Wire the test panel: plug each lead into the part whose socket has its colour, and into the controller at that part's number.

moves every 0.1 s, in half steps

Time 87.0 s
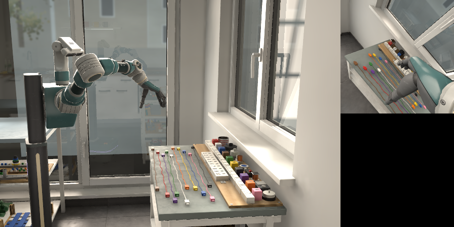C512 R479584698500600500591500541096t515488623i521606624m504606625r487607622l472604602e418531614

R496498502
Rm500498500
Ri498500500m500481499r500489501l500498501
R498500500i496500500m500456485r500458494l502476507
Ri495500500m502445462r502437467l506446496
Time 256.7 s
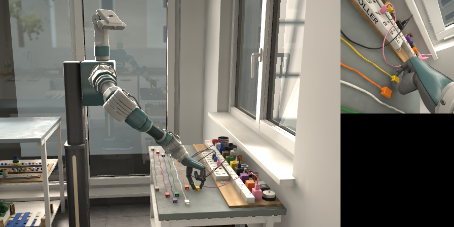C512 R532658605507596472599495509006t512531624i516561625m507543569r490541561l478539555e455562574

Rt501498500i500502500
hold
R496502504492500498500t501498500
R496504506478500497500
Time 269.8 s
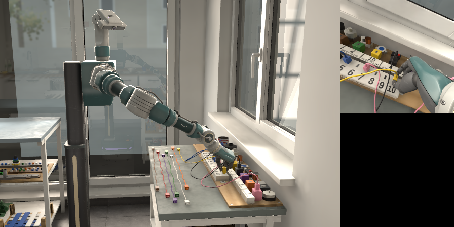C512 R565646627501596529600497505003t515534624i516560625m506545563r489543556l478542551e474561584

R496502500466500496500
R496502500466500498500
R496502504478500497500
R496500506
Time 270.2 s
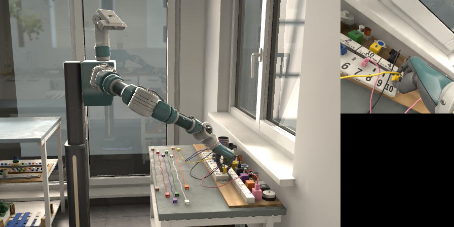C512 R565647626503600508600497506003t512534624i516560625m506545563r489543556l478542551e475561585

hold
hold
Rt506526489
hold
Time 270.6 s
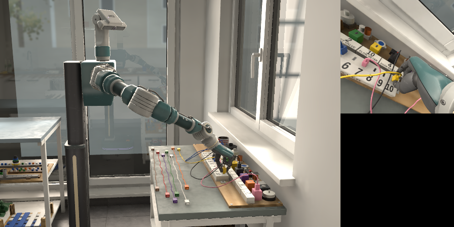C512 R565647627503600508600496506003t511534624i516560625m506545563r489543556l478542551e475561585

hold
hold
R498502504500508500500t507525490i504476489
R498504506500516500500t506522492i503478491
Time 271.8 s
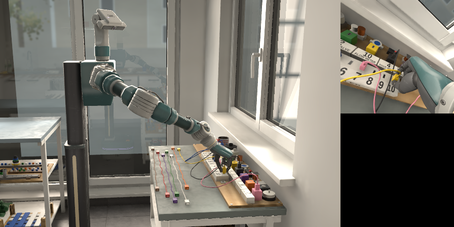C512 R565647627505600507600495495003t514534624i516560625m506545563r489543556l478542551e476562586

hold
hold
hold
R494510500498492500500t504522492i504478491
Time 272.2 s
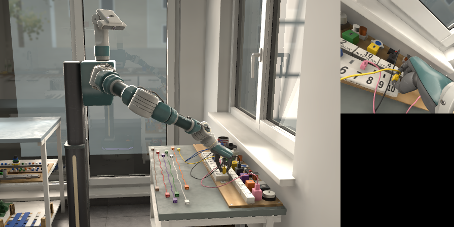C512 R565647627505600507600496497003t514534624i516560625m506545563r489543556l478542551e476562586

R494510500498488500500t504523491i505476490
R492510500500496500500
R492512500500504500500
R492514500500500502500
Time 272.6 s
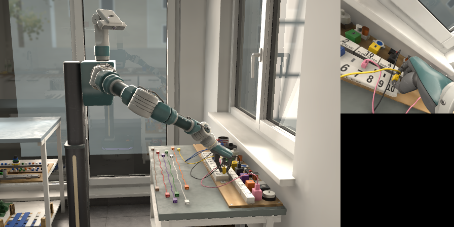C512 R564647627505600507600495500003t514534624i515560625m506545563r489543556l478542551e475562586

R494516500500492502500
R496516500498488502500
R496516500498490502500
R496516502500500502500
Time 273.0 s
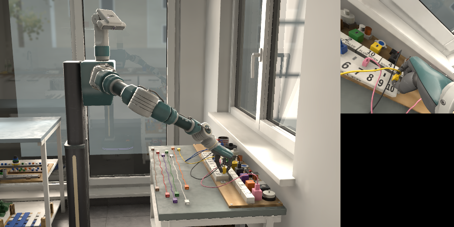C512 R565648627504600507600495507003t514534623i515560625m506545563r489543556l478542551e476561586

R496518502500508500500
R494518502498508500500
R494518502498506502500
R494518502
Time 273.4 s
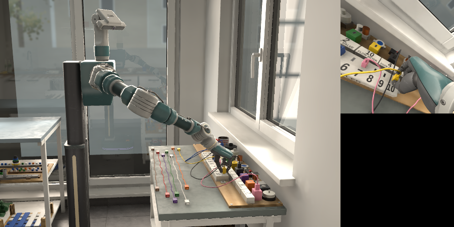C512 R565648627505600507600495502003t514534623i516560625m506545563r489543556l478542551e476562586

hold
hold
R492520500500504502500t504530486i506469484
R492520500500508502500t505532485i507467482
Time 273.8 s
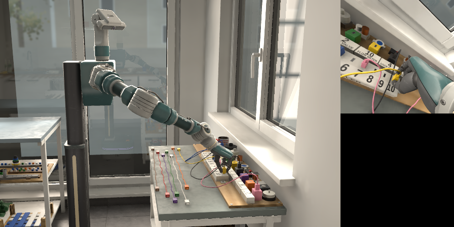C512 R565648627505600507600495500003t514535623i516560625m506545563r489543556l478542551e476563586

R492522500500502502500t506533485i507467483
R494524502500494502500
R494526500498492502500
R494526502498494502500
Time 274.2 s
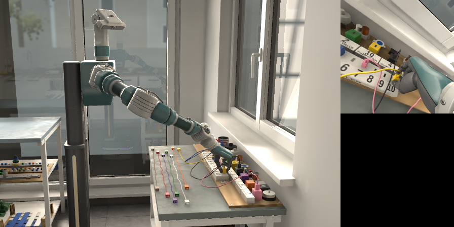C512 R565648627506600508600494501002t513535623i516560625m506545563r489543556l478542551e476563586

R494526502
R492524502500502502500
hold
hold
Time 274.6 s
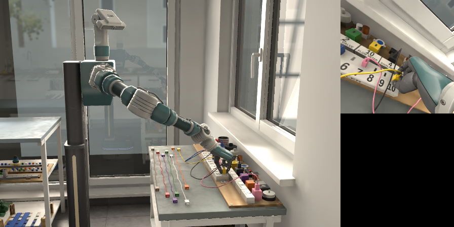C512 R564649627506600508600494502002t513535623i516560625m506545563r489543556l478542551e475563586

R494512504t505530486i506470485
R496502504t504521492i504479491
R498500504498500502500t501507498i501492498
Rt500499500i499500500
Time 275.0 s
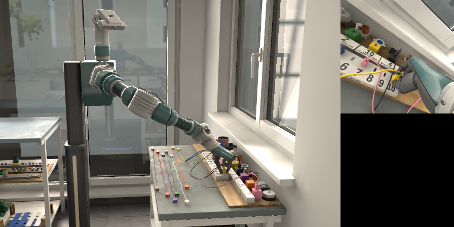C512 R565649627504600507600496501004t514534624i517560625m506545563r489543556l478542551e475563586

Ri499501500
Rt500499500i500502500
Rt500499500i500502500
Ri500502500
Rt501498500
R496498504i500500499
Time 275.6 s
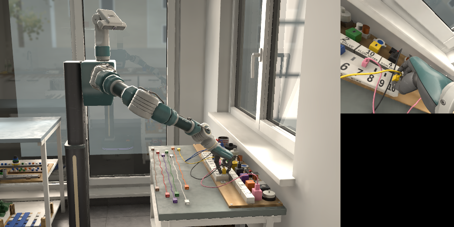C512 R564649627504600507600496502007t513532624i516564625m506545563r489543556l478542551e476563586

R496480504492494498500i500499500
R498460504486488497500t502500501m500499511r501498510l501497508
R500464504490490497500t502503501i500497501
R498482502t501504500i500496500m500500509
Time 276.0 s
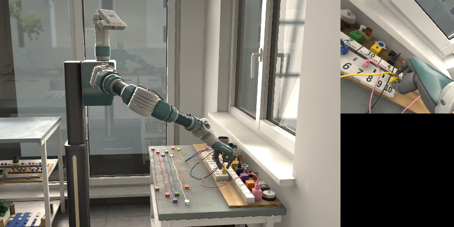C512 R565643627505600501600495508007t515531624i516563626m506543571r490540564l479539557e475560585

R498492502t500503500i500497500
R498496502t500505499i500495499
R498500502t500501500i500498500
R498502502t500502499i500497499
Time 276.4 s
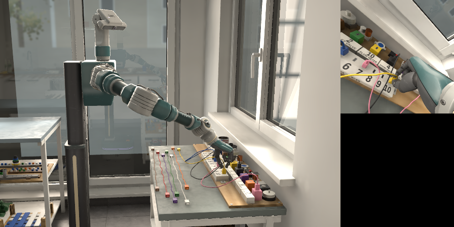C512 R565643627505600501600495508000t515536624i516558625m506544574r490541566l479539559e475560585

R496504502t500507498i501492498m500500498r500500498l500501498
R496506502t500501500i500499500m499500500r499500500l500500501
R496508502t501504499i501496499m500500499r500500499l500500499
R496510500t501509497i502490496m500500497r500500497l501500498
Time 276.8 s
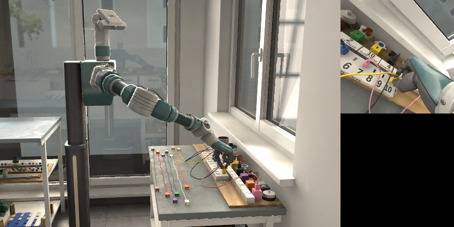C512 R564644627506600501600494508000t515537623i516555625m506544573r490541565l478539559e475560585

R496514500
R496518498i501491497m500500497r500500497l501501497
R496522498498500502500m500500497r500500497
R494526498i501490497m500500497l500500498
